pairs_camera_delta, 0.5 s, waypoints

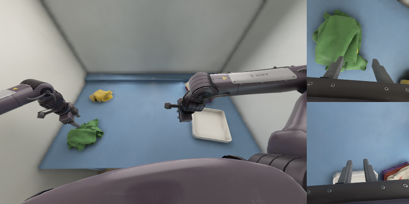R 146 69 579, -1 33 94, -3 -94 33, 25. L -469 117 637, 0 60 80, -40 -74 55, 66. Base. Camera 690, 0 -59 -80

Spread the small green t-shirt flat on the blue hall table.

R: position x=+0 y=+0 z=-1 | L: position x=-1 y=+0 z=+0 rotation rx=+0.3 ry=-0.1 rz=+0.2 grip=-10 | base forward=+0 left=+0 turn_left=+0.0
